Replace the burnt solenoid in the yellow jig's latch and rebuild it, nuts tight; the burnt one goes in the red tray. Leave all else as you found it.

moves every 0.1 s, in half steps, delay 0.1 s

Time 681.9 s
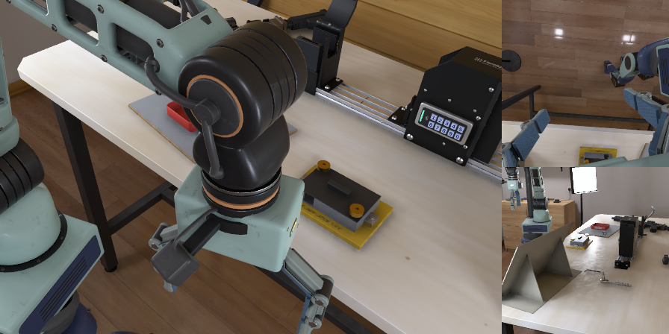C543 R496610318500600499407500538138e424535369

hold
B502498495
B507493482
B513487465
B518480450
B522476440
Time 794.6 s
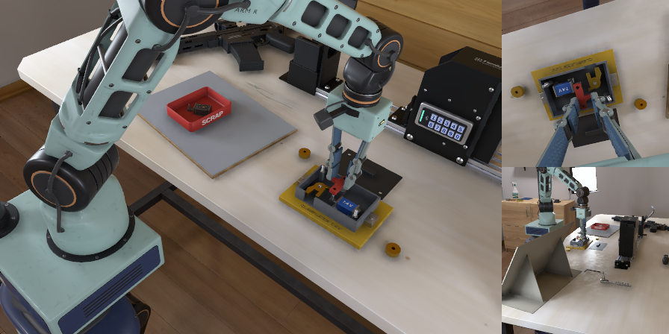C543 R548654416500600500426500567025e480545377

R500502500
R500500500
hold
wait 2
R501502502
R501504502
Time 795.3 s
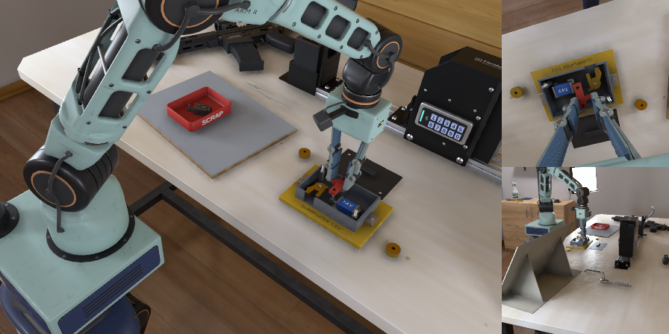C543 R548654416500600500426500567025e480545377

R500510500
R500512500
R500512500
R500512500
R500512500
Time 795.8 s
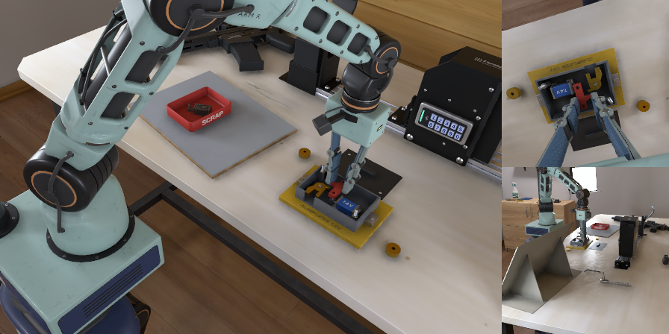C543 R548657416500600500426500567025e481546377

R500510500
R500506500
R500504500
hold
hold
R500502500500498500510
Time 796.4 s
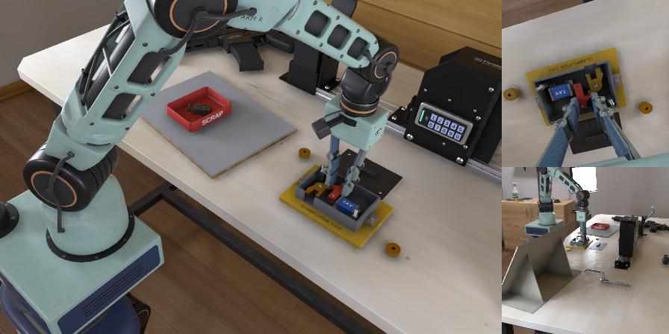C543 R548659416500600500426500567025e482547377

R500502500500498500509
hold
hold
R500498500
R500492500
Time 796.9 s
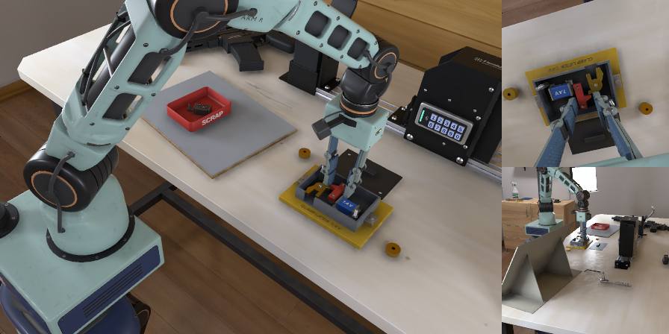C543 R548659416500600500425500566034e482547377

R500482500
R500470500
R500460500
R500456500
R503458503500490500500
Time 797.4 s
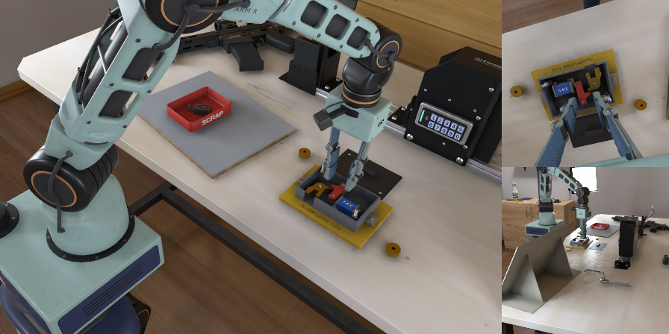C543 R548651416500600500425500566034e478544378

R508470508500474500500
R516484517500454500500e519512490
R524498525500432500500
R534512533500420500500
R542526543500414500500
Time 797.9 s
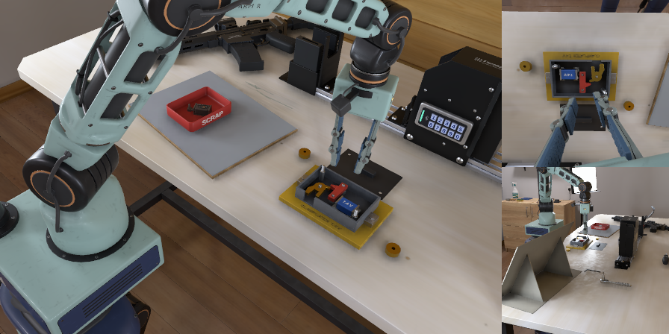C543 R552646419500600500407500537034e481546376

R546534546502412499500
R546538546502410499500
R540536542501414497500e558556504
R532532534501418497500
R523522523501434497500
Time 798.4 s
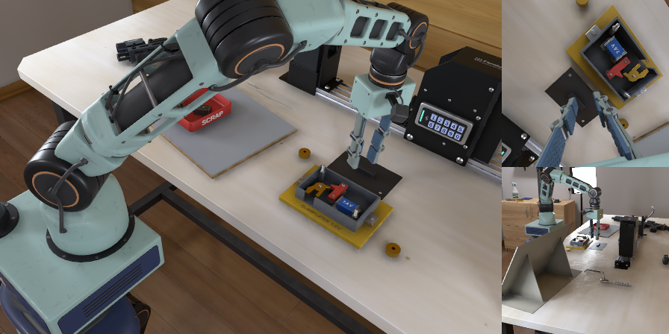C543 R563655431500600500410499456034e499561377

R515512515501456497500
R508506508502476499500
R502502504502490499500
hold
hold
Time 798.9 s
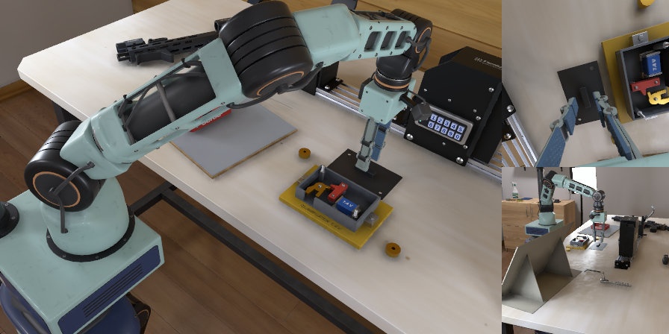C543 R567658435500600500433500426034e504567378

hold
R502504499
R500508500
R500516500
R500522500
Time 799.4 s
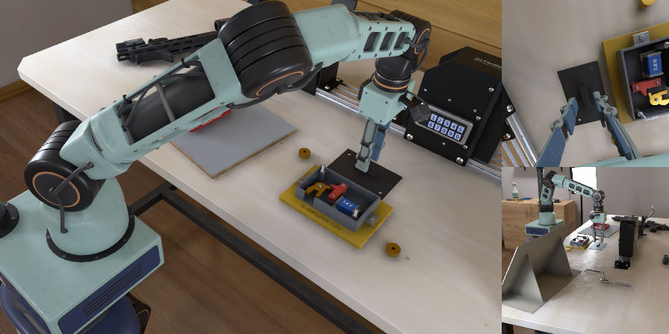C543 R567659435500600500433501426034e504567378

R500524500
R498520501
R500514500
R500508500
hold
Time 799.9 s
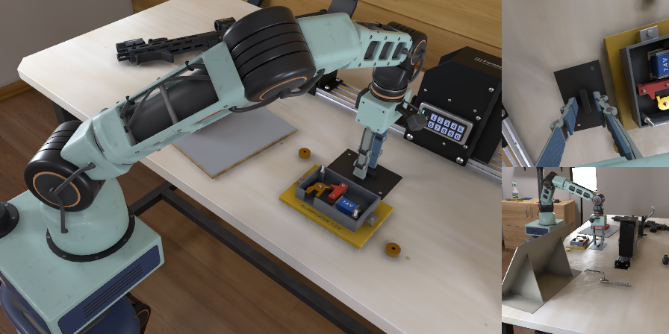C543 R567664435500600500433500426034e505569378

hold
R500500500498500501465
hold
hold
hold
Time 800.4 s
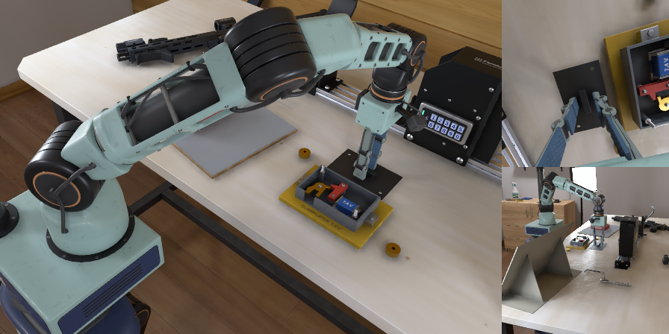C543 R567665435500600500433500426028e506569378

hold
hold
hold
hold
hold
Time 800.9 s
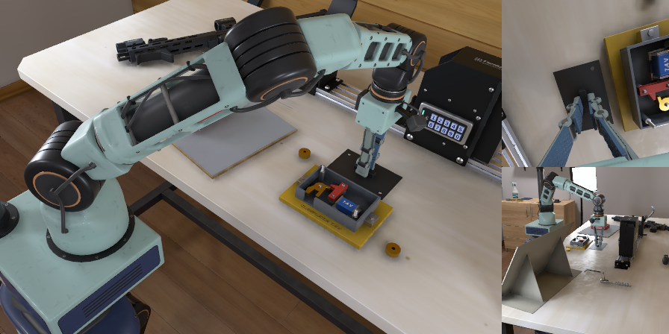C543 R567665435500600500433500426013e506569378

hold
R500492500
R500484500
R500468500
R499454498
R499442498e487486495
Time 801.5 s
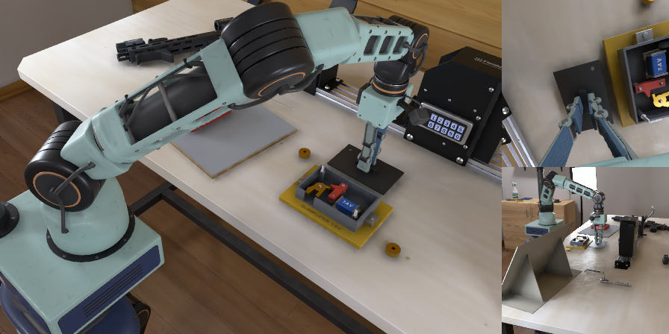C543 R567658435500600500433500426013e504566378

R499438498
R493444490
R482452479
R465466458
R452482438
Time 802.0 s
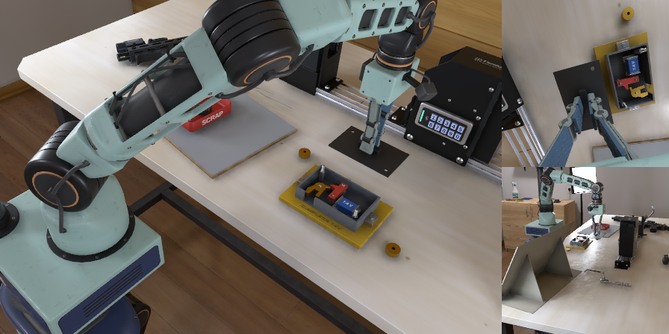C543 R563645430500600500433500426013e497559374

R440492426
R438498422
R446502434e441466458
R459506450501498502500e458480468
R479514472
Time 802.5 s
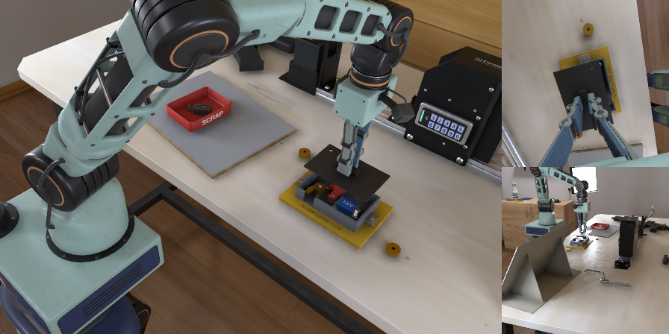C543 R548645412501600500433501426013e480549363

R491522489
R497520497
R500512500
R500504500
hold
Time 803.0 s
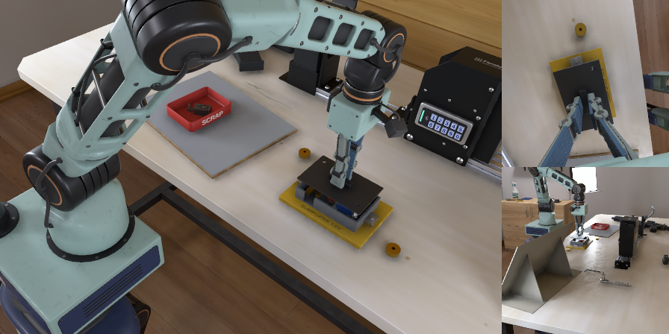C543 R547649410500600500433500426013e480549362

hold
R502502499
R502506499
R500510500
R500512500
R500514500
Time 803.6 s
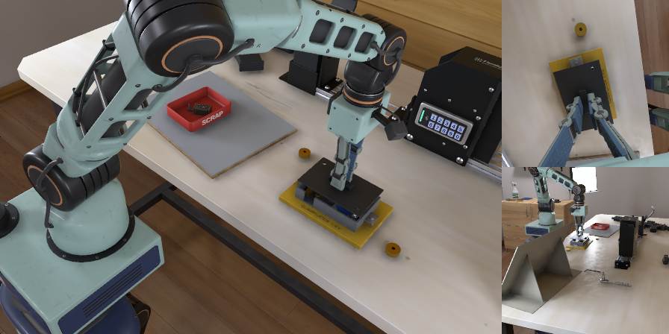C543 R547650410500600500433500426013e481550361

R500516500
R500514500
R500510500
R500506500
R500504500
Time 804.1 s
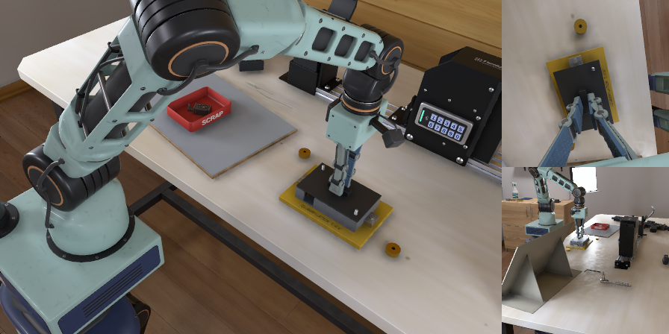C543 R547654410500600500433500425013e482551361

hold
hold
R500502500500502500517
hold
hold
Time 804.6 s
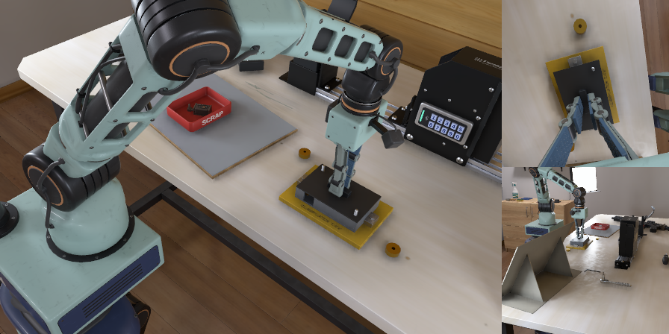C543 R547654410500600500433500426015e483551362

hold
hold
hold
R500496500
R500490500
R500478500500500500516
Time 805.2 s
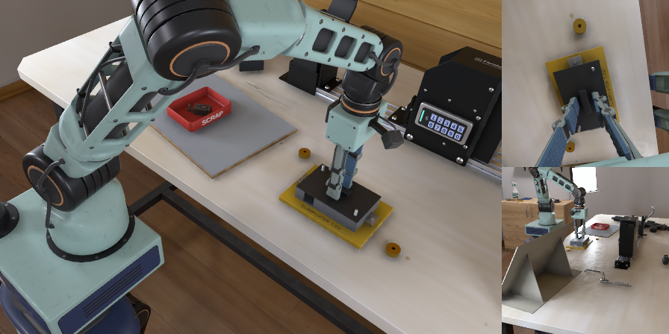C543 R547654410500600500433500426030e483551362

R502464499
R507460491500498500500
R515468478
R531478461500496500500
R546492439500496500500e515520470
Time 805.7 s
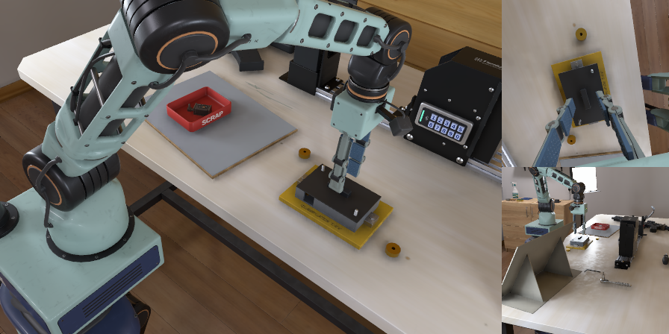C543 R549646408500600500433500425046e480549362

R558506423500494500500e525532461
R564520416500494500500
R560532422500494500500
R551542435499494498500
R536544452499496498500
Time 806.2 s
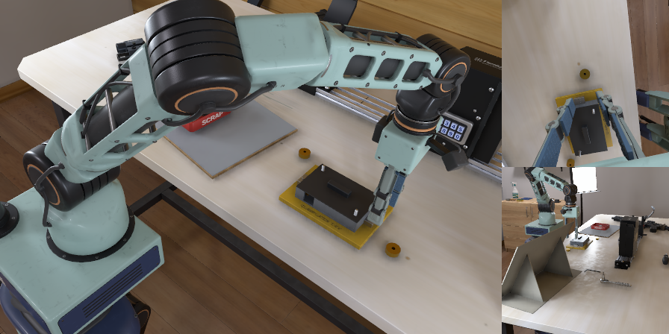C543 R565650386499600500438500422046e488560351

R521538474
R509528490
R503518497
R500510500
hold
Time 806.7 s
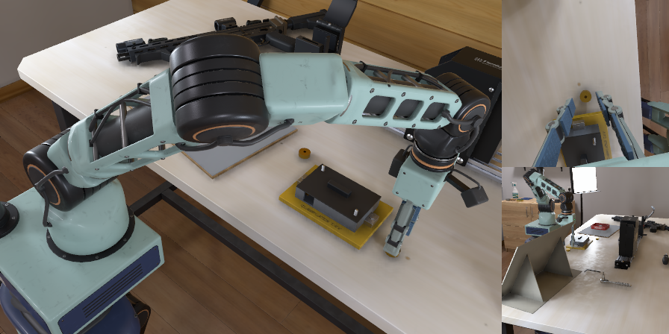C543 R569658381500600500439500421046e491563350

hold
hold
R499504498
R497510499
R497518499
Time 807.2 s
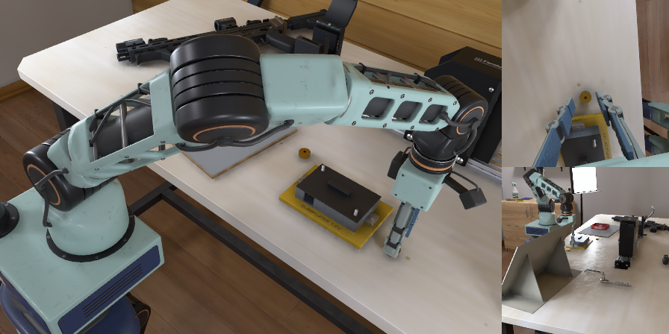C543 R569659381500600500439500421046e491563349

R500522500
R500522500
R500520500
R500514500
R500508500
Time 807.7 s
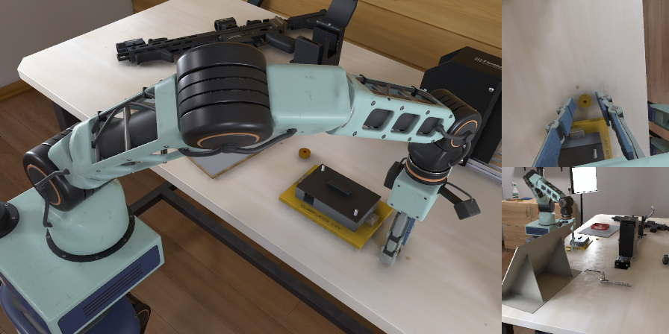C543 R569664381500600500439500421046e492565349

hold
hold
R500500500500500500460
R500500500500500500460
R500500500500500500460
R500500500500500500463
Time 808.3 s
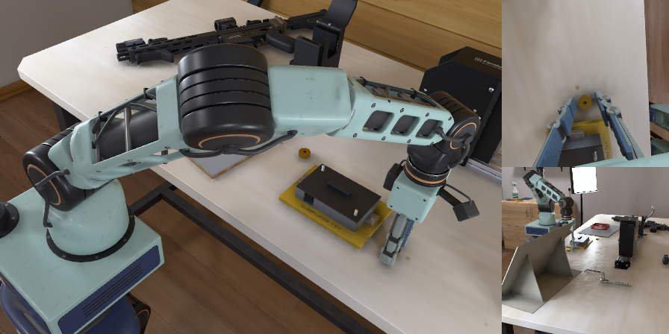C543 R569665381500600500439500421031e493565349

hold
hold
hold
hold
R500492500
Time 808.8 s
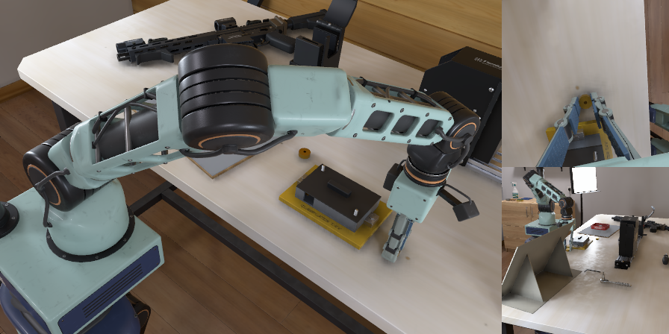C543 R569665381500600500439500421023e493565349

R500484500500498500500
R495468504500494500500e490492496
R489454509500488500500
R476442519500476500500
R462440534500462500500
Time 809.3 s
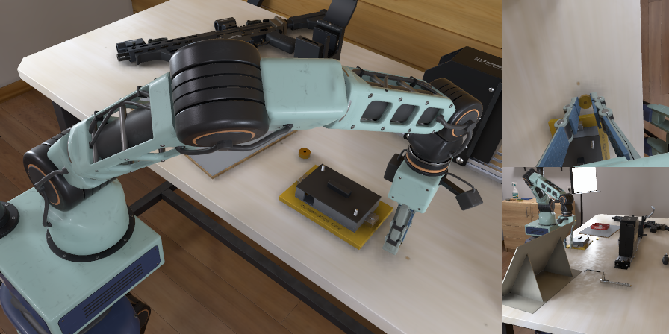C543 R567657382500600500445500417023e489561349

R451444543500450500500
R444456548501444502500
R452474540501450502500
R465492530501464502500
R480508519501478502500
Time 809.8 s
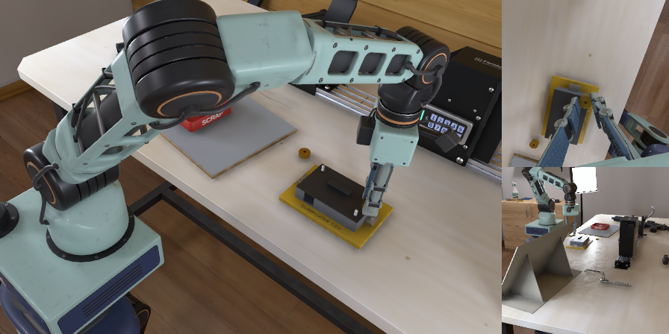C543 R554645393501600500486500401023e480554350

R491520508501490502500
R499520503
R500512500
R500506500
hold
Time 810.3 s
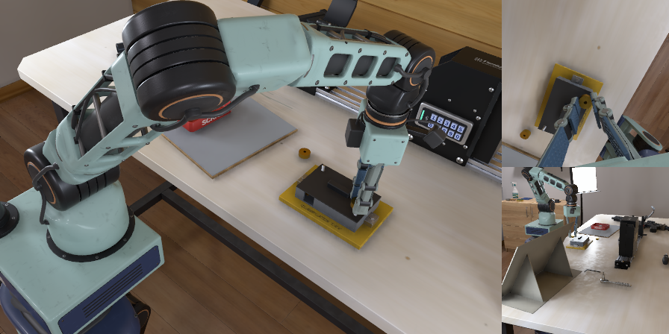C543 R552649395500600500493500400023e482555349

R500500500
hold
hold
R500502500
R500506500
R500510500
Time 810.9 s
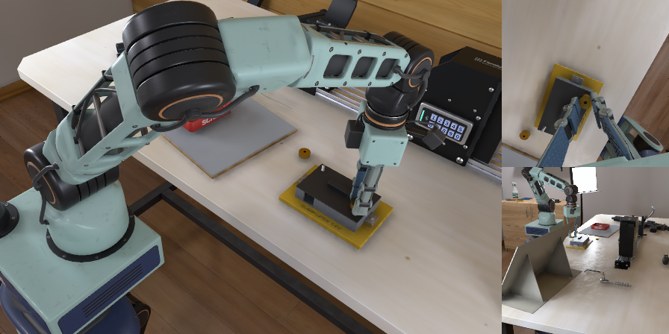C543 R553650395500600500493500400023e482555349

R501514502499500498500e506508493
R501514502e506508493
R500512500e503504497
R500506500e502502499
R500504500e502502499
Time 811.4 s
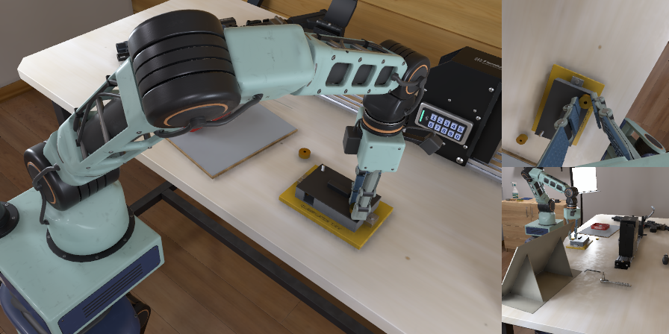C543 R553653395501600500493500400023e483557348

Re500502500
hold
hold
hold
R500506500501546502500
R500506500501594502500
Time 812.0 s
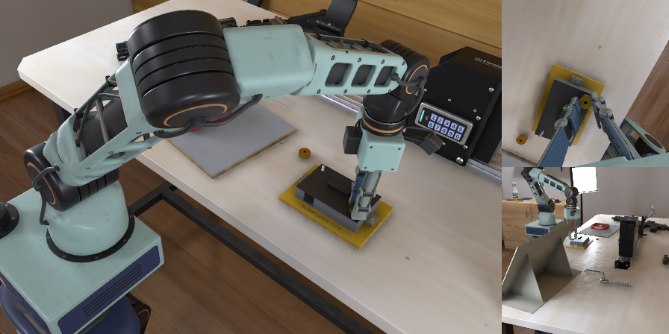C543 R553653395500600500489500401023e483557348

R500506500500610500500
R500506500500610500500
R500506500501612502500e493480535
R501506502499614503500
R501506502499614503500
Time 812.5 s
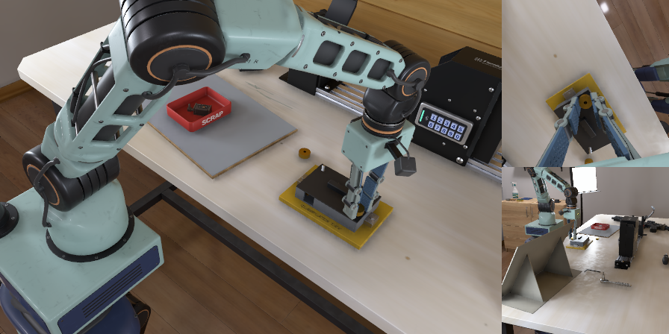C543 R553653395500600500405501468023e479549360

R501506502499614503500e494486533
R501506502498612501500
R501506502501612502500
R501506502501612502500e498494527
R503506501499612503500
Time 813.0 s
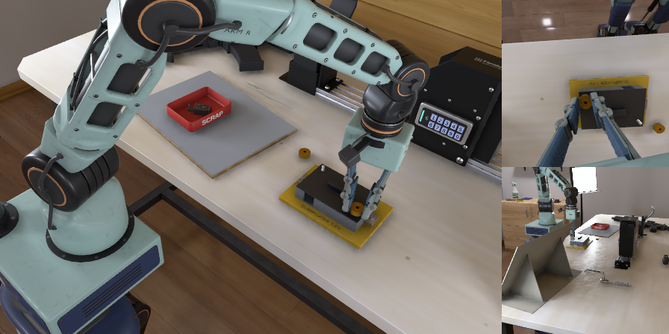C543 R552653395501600500426500567023e477545369

R503506501499614503500
R503506501500612500500
R503506501500614500500e498496520
R503506501500614500500
R503506501500612500500
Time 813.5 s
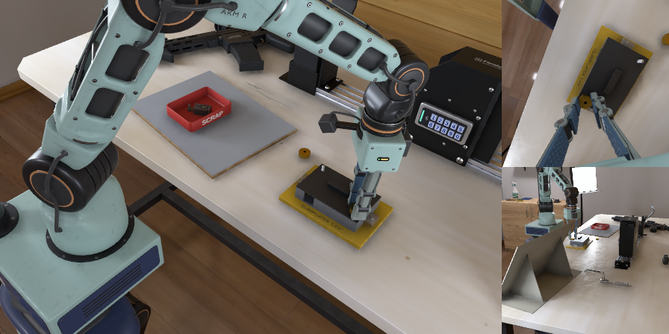C543 R552652395500600500522500598023e476544376

R503506501500614500500
R502506499500612500500
R502506499499612503500e503500516
R502506499499612503500
R502506499500612500500
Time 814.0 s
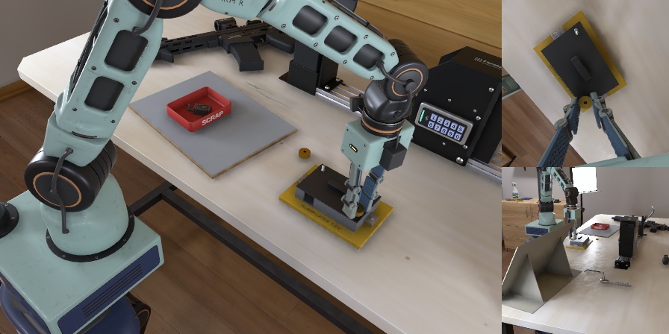C543 R552652395500600500596500529023e476543382

R502506499500614500500
R502506499499612503500
R502506499498612501500e502500514
R502506499500606500500
R502506499500566500500
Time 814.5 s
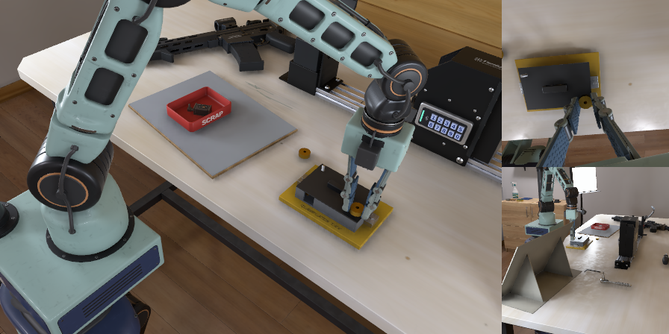C543 R553652395501600500573500432023e475542387

R500506500500524500500
hold
hold
R500506500500500500512
hold
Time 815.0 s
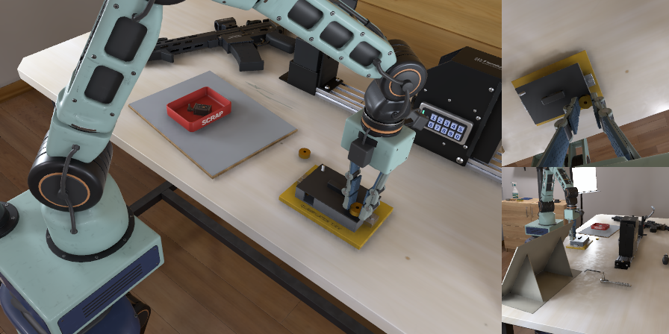C543 R553652395501600500566500425023e475542387

hold
hold
R500500500500492500500
R502500499500454500500
R502500499500412500500
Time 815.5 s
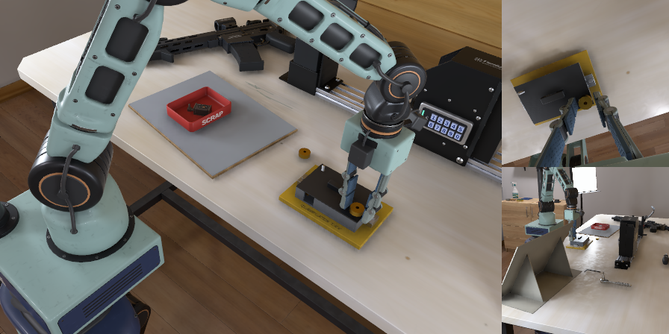C543 R553653395501600500577500436036e475542387

R500500500500392500500
R500500500500388500500
R500500500500390500500e502502475
R499500498500390500500
R499500498502390499500
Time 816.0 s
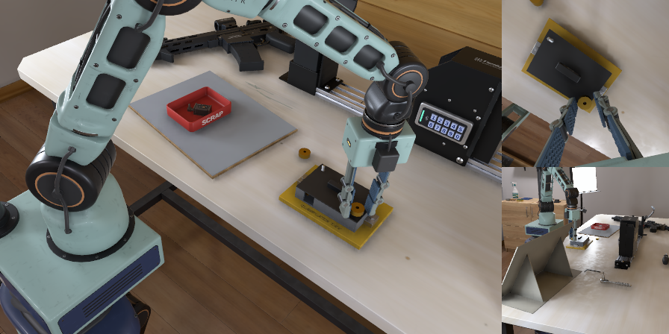C543 R553653395500600500594500534036e476543382

R499500503502390499500
R500500500500388500500
R500498500500388500500
R500500500500388500500e503504472
R500500500500388500500
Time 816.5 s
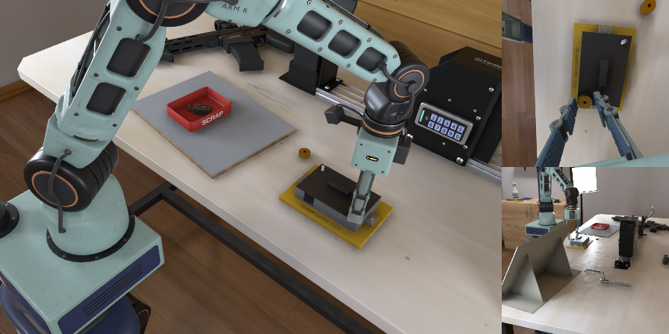C543 R553653395500600500517500599036e477544376

R500500500502390499500
R500500500502388499500
R500500500500390500500
R500500500500390500500e506510469
R500500500502388499500
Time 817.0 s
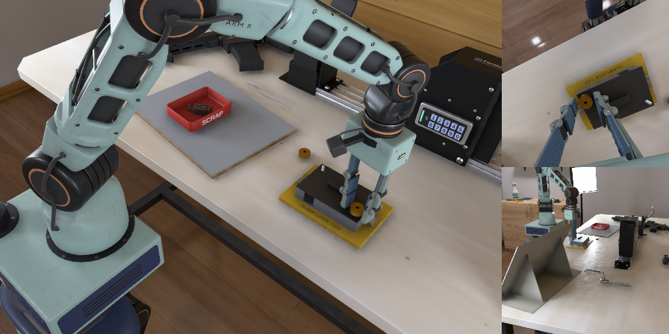C543 R553653395500600500423500564036e478546369

R499500498502388499500
R500500500499388498500
R501500502499390498500e507516465
R500500500500390500500
R499498498502388499500
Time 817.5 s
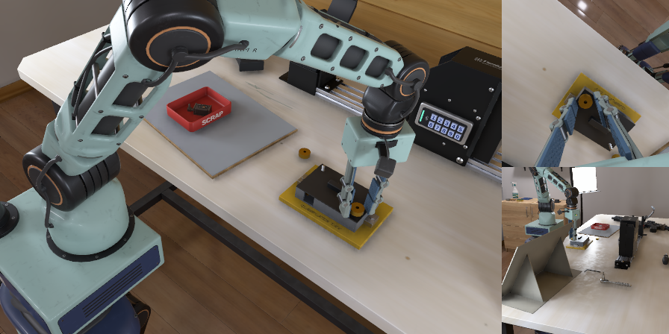C543 R553653395500600500407500464036e480550360

R500498500502388499500
R500500500500390500500
R500502500499390498500e513528460
R500500500499396498500
R500500500500436500500
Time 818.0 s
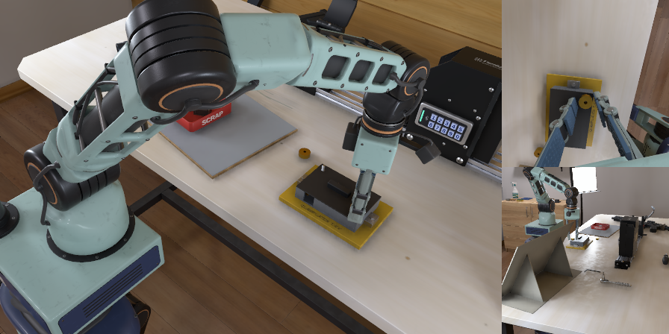C543 R553653395501600500484500401036e482556350

R501500502500480500464
hold
hold
hold
hold
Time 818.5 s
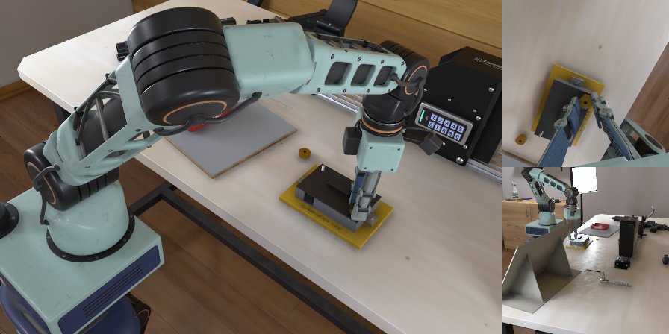C543 R553653395501600499493500400024e483556349

hold
R500500500501508502500
R500500500501546502500
R500500500500588500500
R500502500500608500500
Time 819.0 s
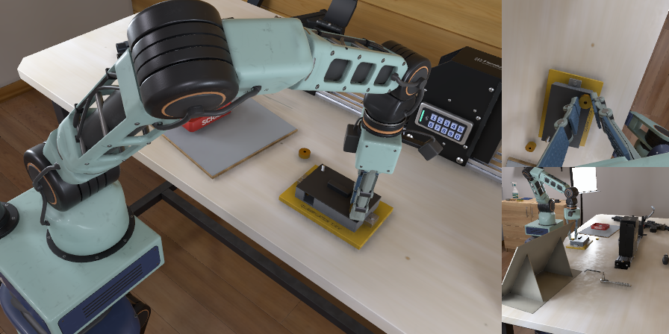C543 R553653395500600500460500408023e482554353

R500502500500612500500e491478534
R500502500500612500500
R500502500501610502500
R501502502499610503500
R501502502499612503500
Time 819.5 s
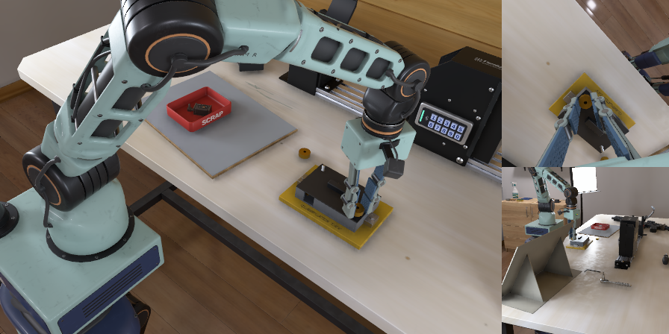C543 R553653395501600500402501479023e479549360

R501502502499612503500e495490530
R501502502499610503500
R501502502499610503500
R501502502499610503500
R503502501500610500500e499494522
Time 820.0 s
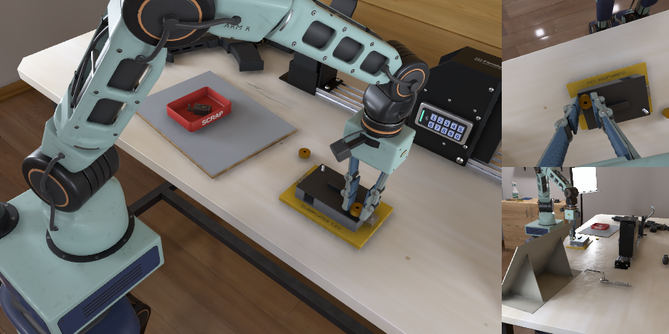C543 R552653395500600500434500575023e477545370

R503502501500612500500
R503502501500612500500
R503502501500612500500
R503502501500610500500
R502504499501610502500e501498517
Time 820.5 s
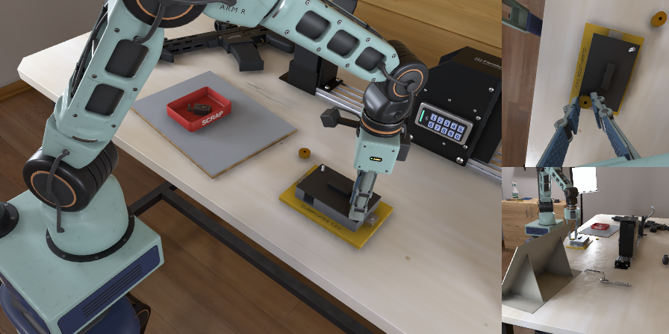C543 R552653395501600500543500590023e476543378

R502504499501610502500
R502504499498612501500
R502504499498610501500e501500517
R502504499498612501500
R502504499499610503500
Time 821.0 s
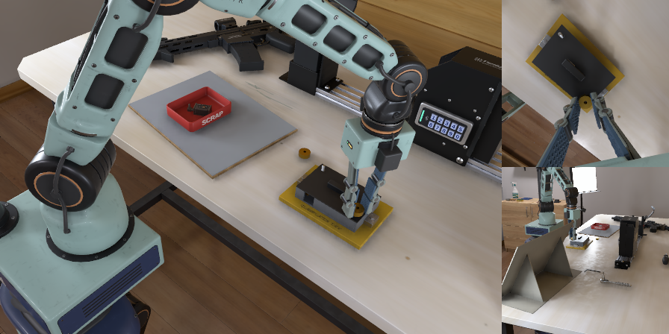C543 R552653395501600500598499518023e476543382

R502504499501610502500
R502504499498612501500
R502504499498606501500e501502513
R502504499500566500500
hold
